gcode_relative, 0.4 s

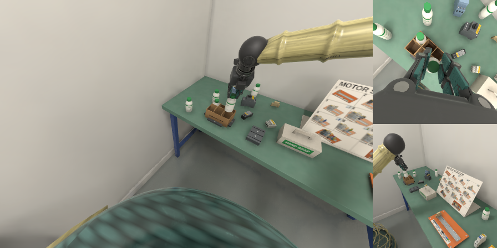R 710 -21 214, 42 5 -91, 13 -99 0, 27. Base. Camera 126 26 556, 65 22 -73, 33 -95 0

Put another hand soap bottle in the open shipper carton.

G91 G1 X-0.6 Y1.9 Z-15.5 A0.0 B0.0 C0.0 S20.9
